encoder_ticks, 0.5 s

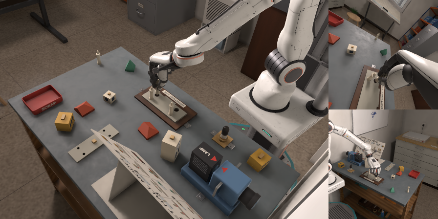R joints 22 4 126 -68 60 94, 440 -295 79, 1 -4 -100, -13 -99 4, 2, tips 21 56 176, 33 77 178, 8 81 177, -14 61 79, -31 59 72. Torso joints 429. Camera 964 373 849, -44 -52 -73, -80 60 6
2296,2092,3485,1278,2728,3119,2,21,56,176,33,77,178,8,81,177,-14,61,79,-31,59,72,429

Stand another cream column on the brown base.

2292,2105,3474,1276,2741,3110,0,20,68,172,32,71,176,8,74,174,-14,62,79,-30,59,72,429
